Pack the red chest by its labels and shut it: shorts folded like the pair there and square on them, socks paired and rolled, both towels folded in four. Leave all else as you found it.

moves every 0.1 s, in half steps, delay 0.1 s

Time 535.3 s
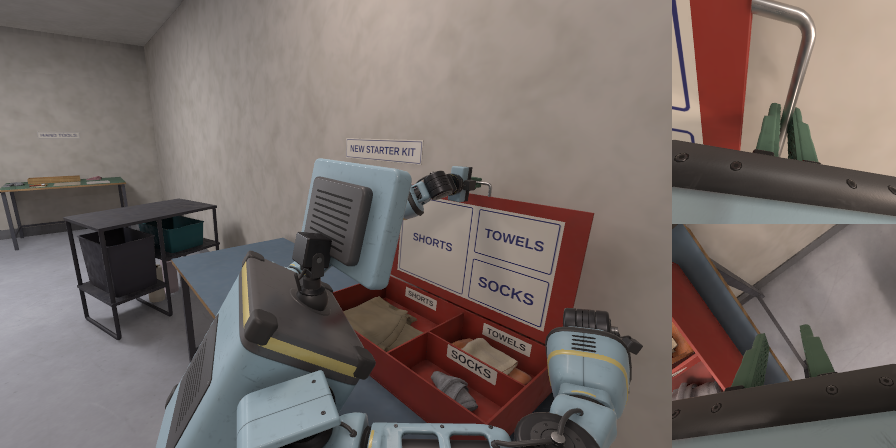C515 R635635396533594509526500404036e567598335 L619534539581504558504400502010e509572521

L458498472490502507500
L459500473492502506500
L458502472493504507500
L456502473493504507500
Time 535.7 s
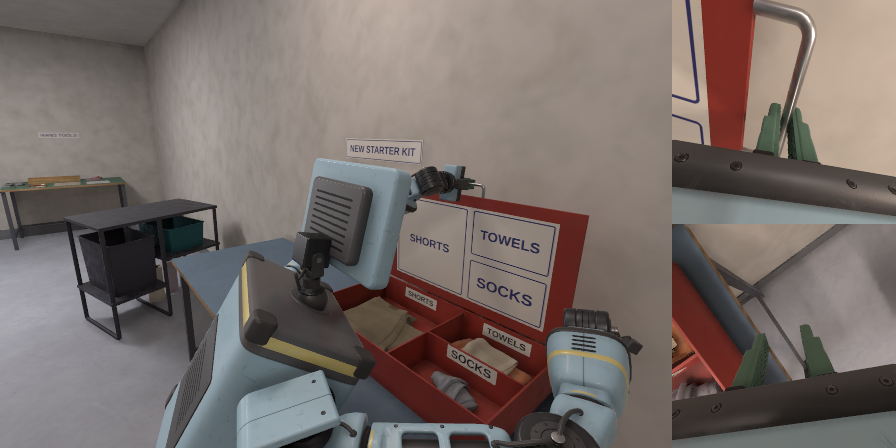C515 R635635396533594509526500404036e567598335 L610535532582512556510401507010e505570525

L459504476492502506500
L467504480492500506500
L480500489
L490498499
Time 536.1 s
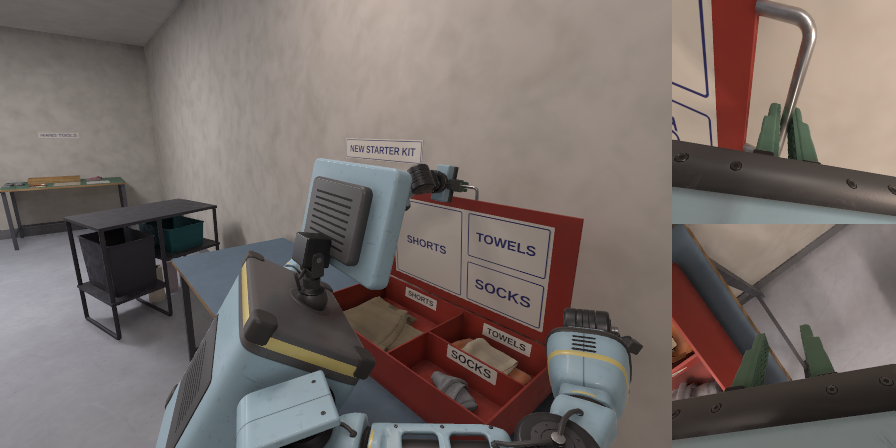C515 R635635396533594509526500404036e567598335 L603537527582519554515402511010e501570527

hold
hold
L481500488496502504500
L465506476493502507500
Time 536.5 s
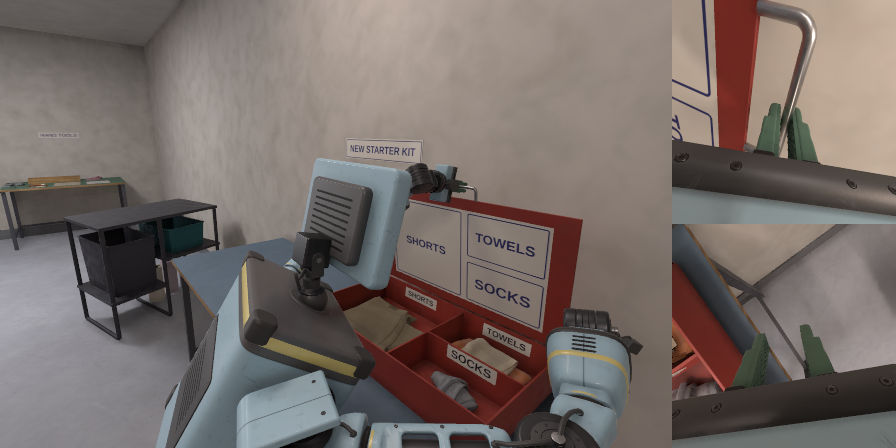C515 R635635396533594509526500404036e567598335 L602537526582520554516402512010e501570527

L459508470493504507500
L461510472492504509500
L461512472490504507500
L462512473490504507500e496506507
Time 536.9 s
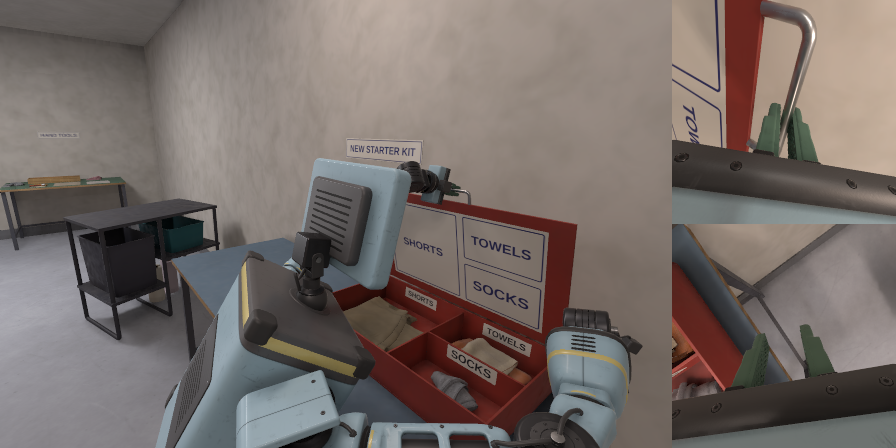C515 R635635396533594509526500404036e567598335 L594540520582528551523404516010e499569529

L462514473491504510500
L462516473491504510500
L462518473492504509500
L464520475492504509500
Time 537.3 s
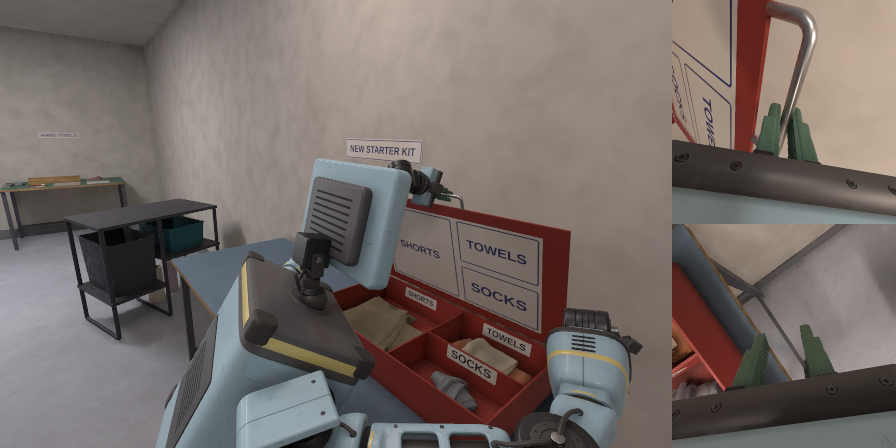C515 R635635396533594509526500404036e567598335 L586543513581536546529407521010e497570531

L464522475491504510500
L465522476491504510500
L467524477491504510500
L467524477491504510500
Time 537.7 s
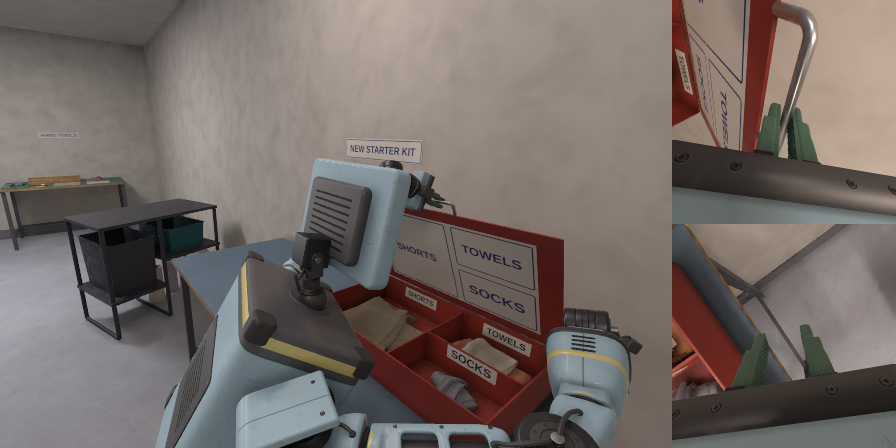C515 R635635396533594509526500404036e567598335 L578547507580544541536410526010e496571532

L467526477491504510500
L468528479491504510500e486498509
L468528479491504510500e483494509
L471528481491502510500
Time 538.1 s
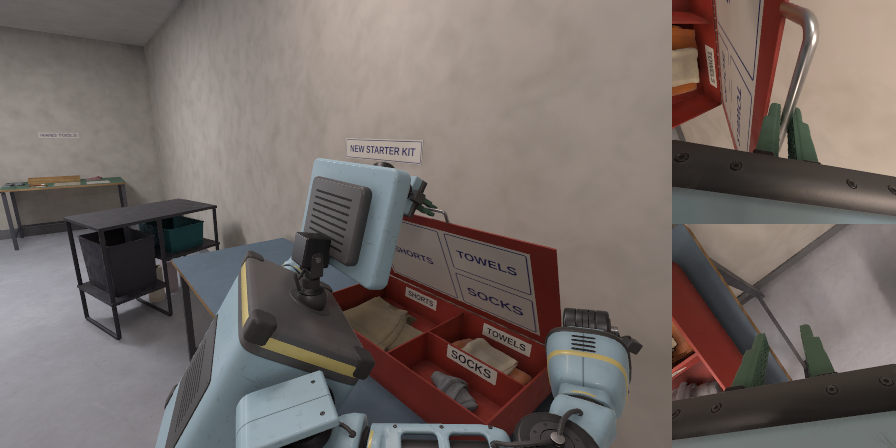C515 R635635396533594509526500404036e567598335 L571553502579551535542415531010e494571534

L483518489493502507500
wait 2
L502502504
hold
Le486488501
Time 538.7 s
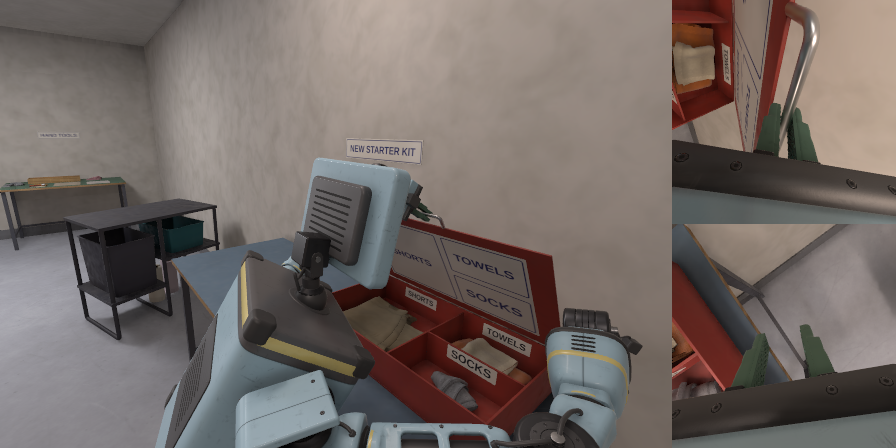C515 R635635396533594509526500404036e567598335 L567556499577555532545417533010e493571535

Le472476501
Le467472500
Le466472499
Le467472497
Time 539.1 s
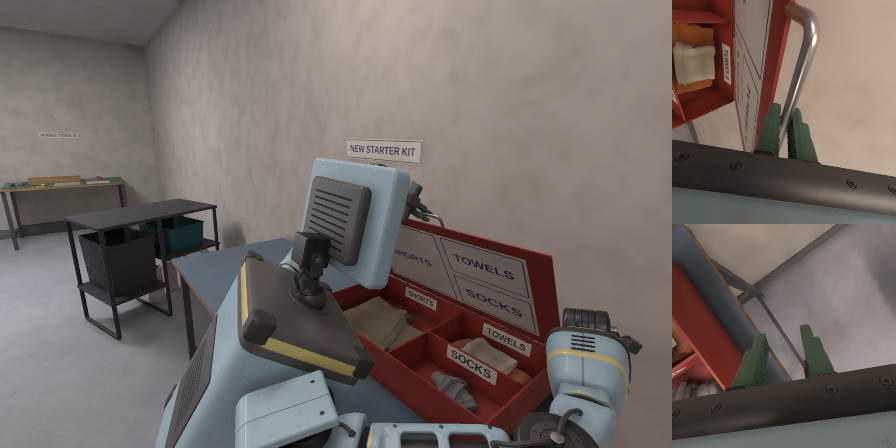C515 R634635396533594509526500404036e567598335 L567556499577555532545417534010e488567535

Le469472496
Le473476494
hold
hold
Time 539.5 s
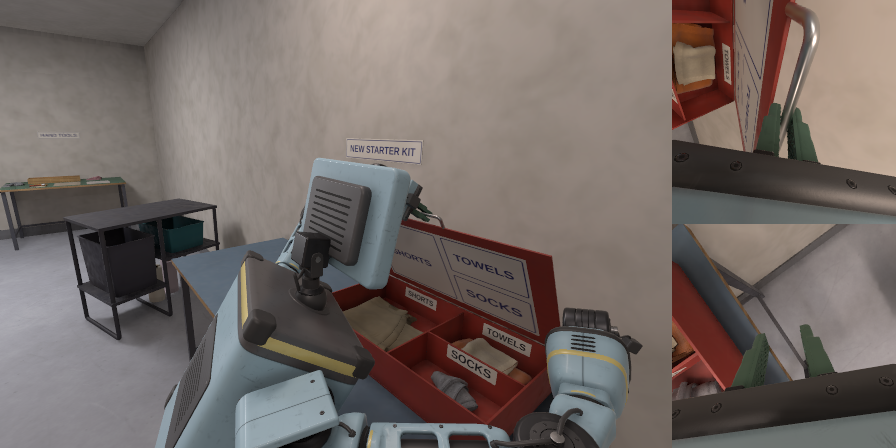C515 R634635396533594509526500404036e567598335 L567556499577555532545417534010e481561534

L500504503500500503500
L488512492497500506500
L475520483492502509500e512512505
L469524477491502510500e519520506
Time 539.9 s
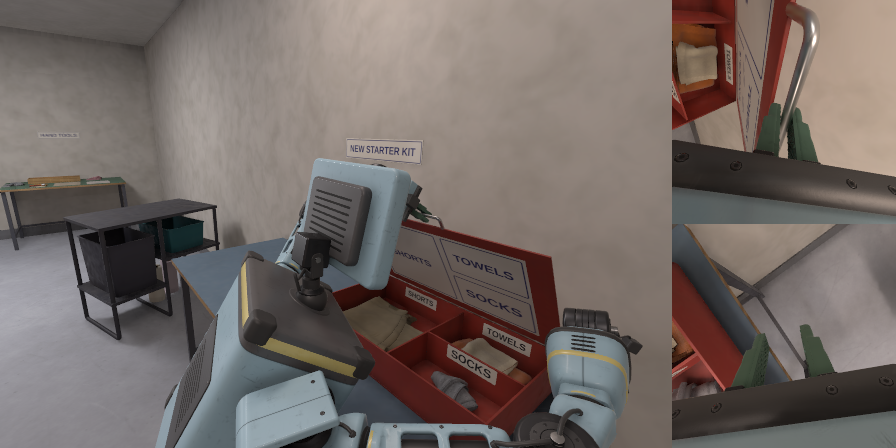C515 R635635396533594509526500404036e567598335 L566557498576556531546418534010e480561534

L468526476491502513500e519520506
L467528477491502513500e520520505
L467528477491502513500e519518504
L467530477491502513500
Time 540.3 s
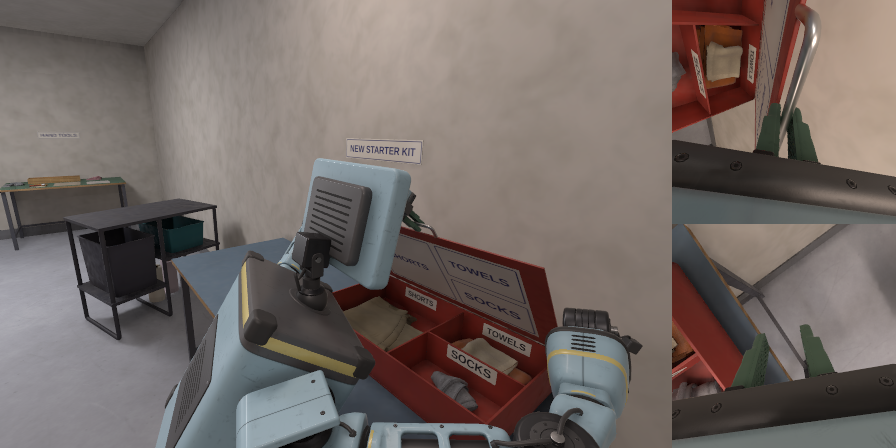C515 R635635396533594509526500404036e567598335 L559563493572564526553425540010e484566536

L468530479491502513500
L468530479491502513500
L471530481493500513500
L481516488498500509500
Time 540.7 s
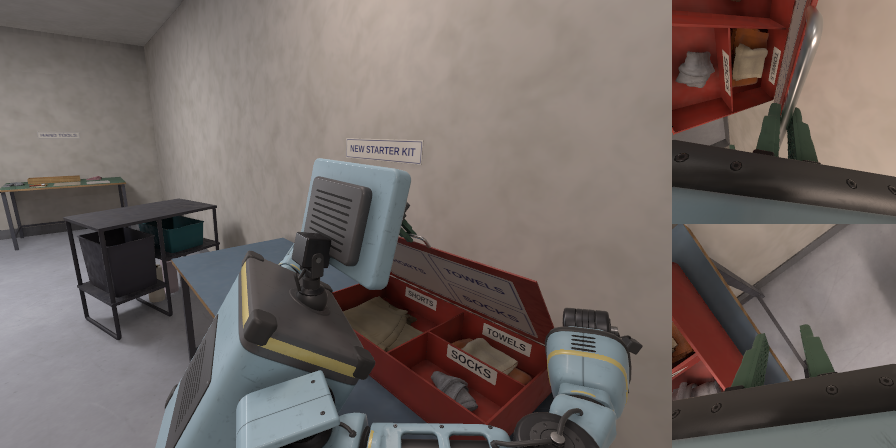C515 R635635396533594509526500404036e567598335 L553570488567572520559433545010e485568537

hold
L497498500500502503500
hold
L496500499
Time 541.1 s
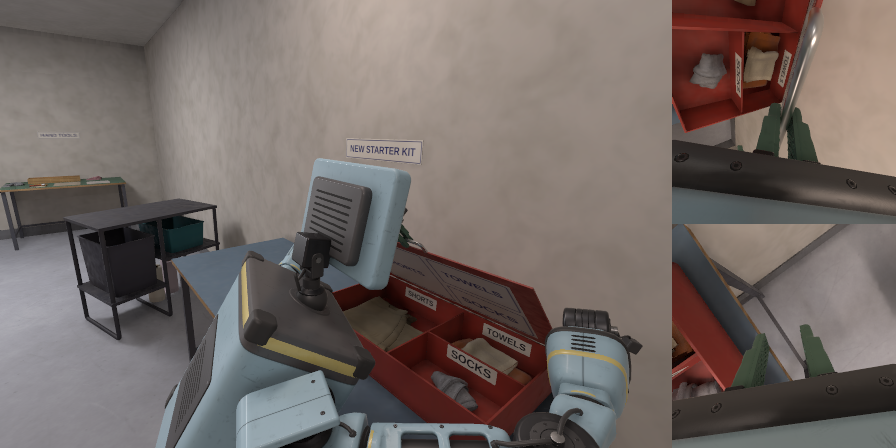C515 R635635396533594509526500404036e567598335 L551573486564574519561436546010e486568537

L486512492497502506500
L475526483493502510500
L471532481491500513500
L471534481492500514500
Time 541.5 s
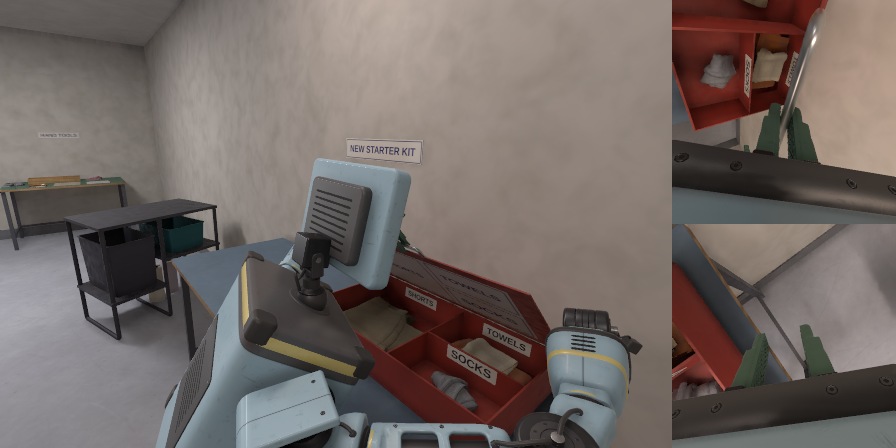C515 R635635396533594509526500404036e567598335 L547577484562577515564440548010e486569538

L471536481494500516500
L471536481495500517500
L472536483495500520500
L472538483496500519500e504500498
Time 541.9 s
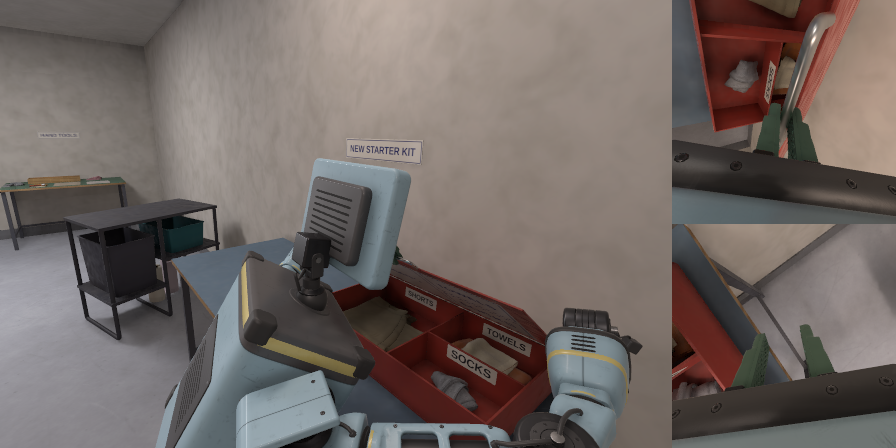C515 R635635396533594509526500404036e567598335 L542585479553584511569450553010e487571539

L472538483496500519500
L473538486496500519500
L473538486496500519500
L474538487496500519500
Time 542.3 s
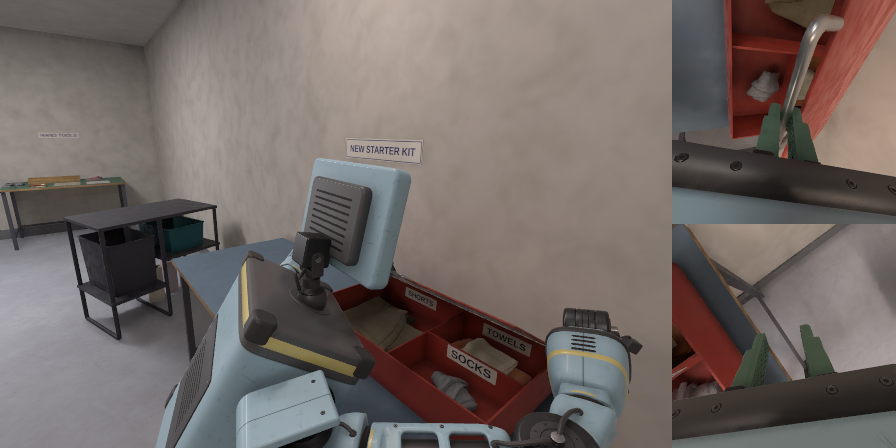C515 R635635396533594509526500404036e567598335 L537593476544589508572459556010e487572539

L474538487496502519500
L474538487496502519500
L474538487496502519500
L474540487496502519500
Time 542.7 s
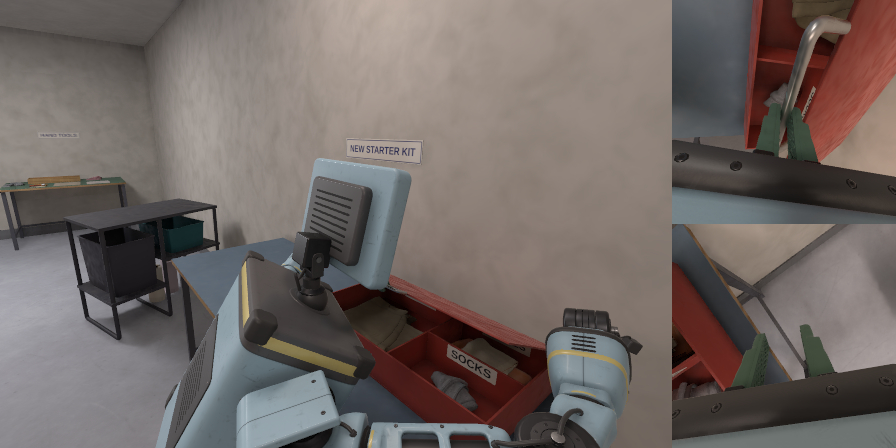C515 R635635396533594509526500404036e567598335 L532603472532595503576472558010e489575540

L475540488499502518500e508508500
L475538488501502517500e510506498
L477538490501502517500e513510498
L477536490499502516500e513512498
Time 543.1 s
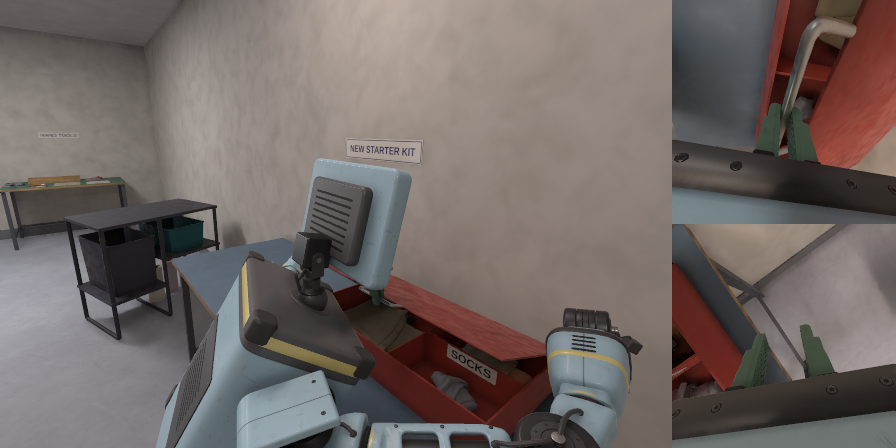C515 R635635396533594509526500404036e567598335 L528613470522598501578482560010e491578540

L481520494500504511500e508508500
Le504500498
hold
L490494499
L490498499
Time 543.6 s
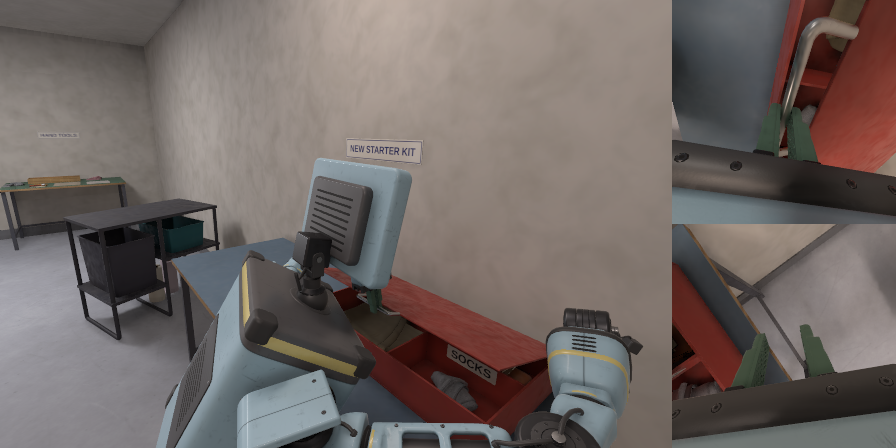C515 R635635396533594509526500404036e567598335 L527618469517598500579486560010e493581540

L490510496502502507500
L488526495499502513500
L487536493499504516500
L486540495499504516500
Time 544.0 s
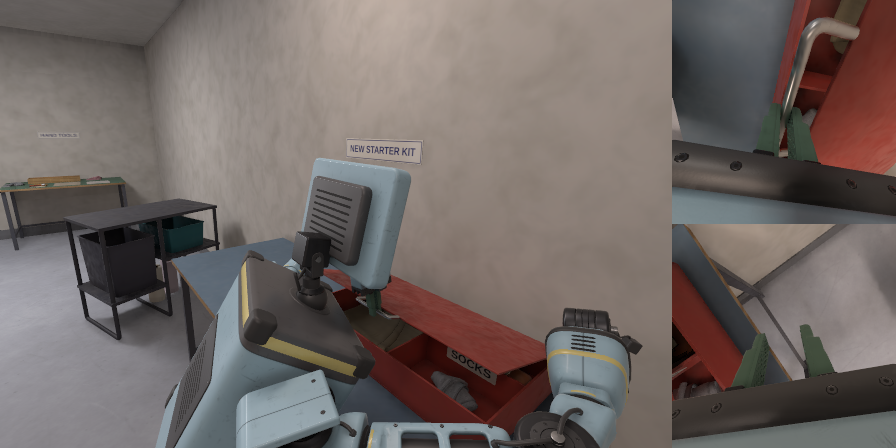C515 R635635396533594509526500404036e567598335 L526620468515599499579488560010e494582540

L484542494499504516500
L486542495499504516500
L487542493499504513500e510518501
L488542495499504510500e508518500
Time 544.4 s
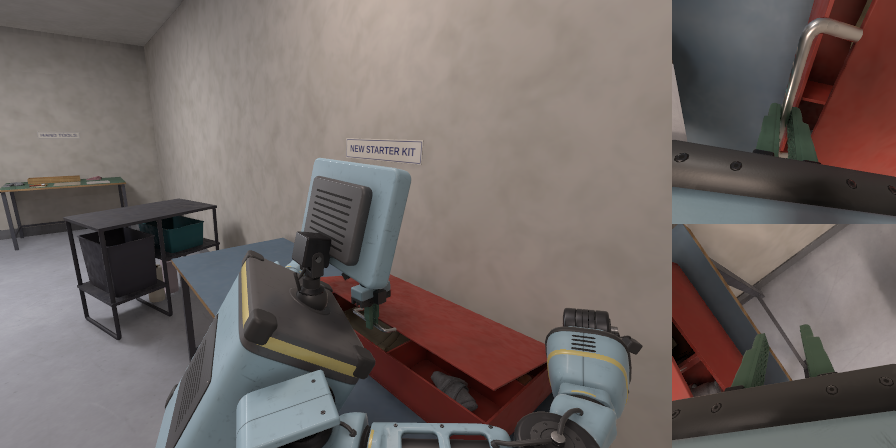C515 R635635396533594509526500404036e567598335 L524631467505600497579498561010e496588541

L488542495499504510500e511524500
L488542495500504508500e511522500
L490540496500504508500e508518500
L490536496500504508500
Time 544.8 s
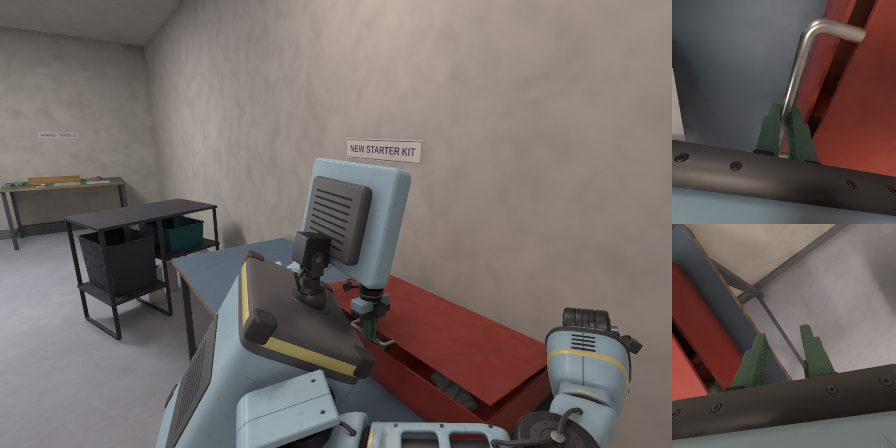C515 R635635396533594509526500404036e567598335 L522641466500600495579503561010e498593541

L490532496500504508500
L490528496500504508500
L491526498499504507500
L491522498499504507500
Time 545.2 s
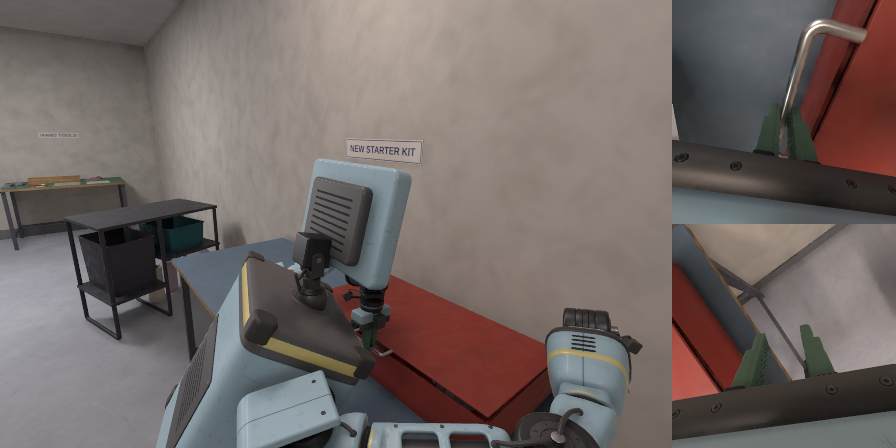C515 R635635396533594509526500404036e567598335 L522649465496600495579506561010e499597542

L491518498
L491516498500504506500
L491516498500504506500
L491520498
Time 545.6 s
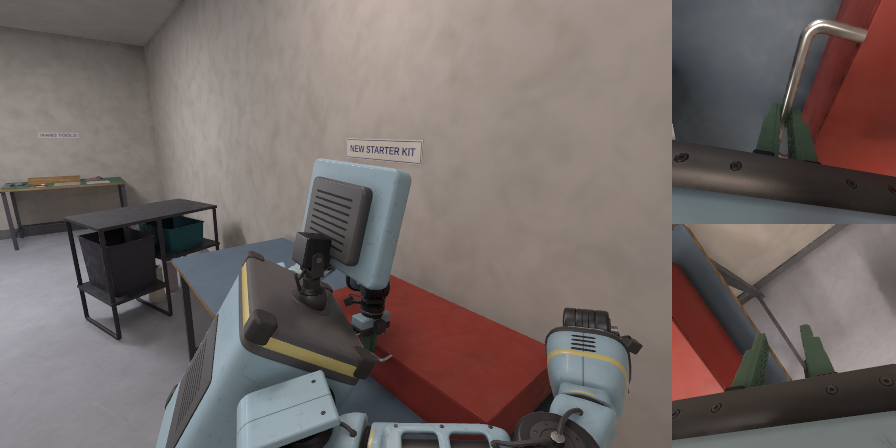C515 R635635396533594509526500404036e567598335 L522653465495600494579508561010e499599542

L491522498500504506500
hold
hold
L496510499
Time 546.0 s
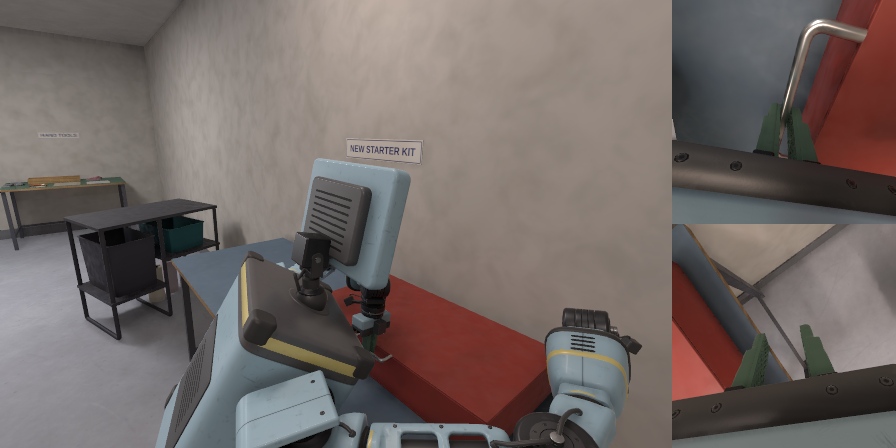C515 R635635396533594509526500404036e567598335 L522653465494600494579509561010e499600542

L500500500500504506507
L501496501
L501500501501504501510
L503500500501502499505
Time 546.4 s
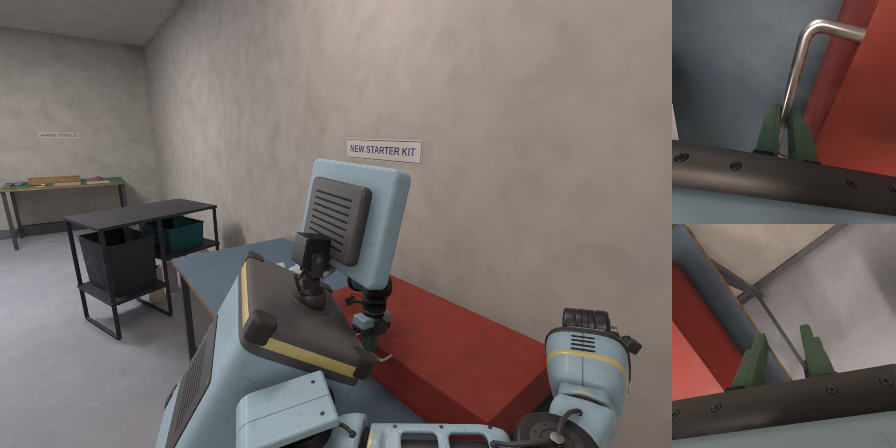C515 R635635396533594509526500404036e567598335 L521653465492599493579511560010e500600542

L500500500
L500500500500500500503
hold
L500500500
